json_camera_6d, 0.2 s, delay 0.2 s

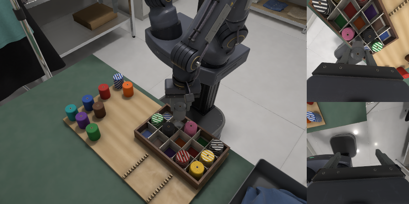R -207 -441 1067, 1 65 76, -66 -56 49, 110. L 95 18 832, 1 65 76, -100 2 0, 44. Base. Camera 780, -1 -65 -76
{"right": {"position": [-0.207, -0.441, 1.067], "rotation": [-0.747, 0.512, -0.424, -0.665, -0.561, 0.494], "gripper": 0.110}, "left": {"position": [0.095, 0.018, 0.832], "rotation": [0.017, 0.759, -0.651, -1.000, 0.022, -0.001], "gripper": 0.044}, "base": [0.000, 0.000, 0.000]}

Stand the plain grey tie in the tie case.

{"right": {"position": [-0.207, -0.441, 1.067], "rotation": [-0.747, 0.511, -0.425, -0.665, -0.561, 0.493], "gripper": 0.110}, "left": {"position": [0.094, 0.021, 0.836], "rotation": [0.017, 0.759, -0.651, -1.000, 0.022, 0.000], "gripper": 0.039}, "base": [0.000, 0.000, 0.000]}
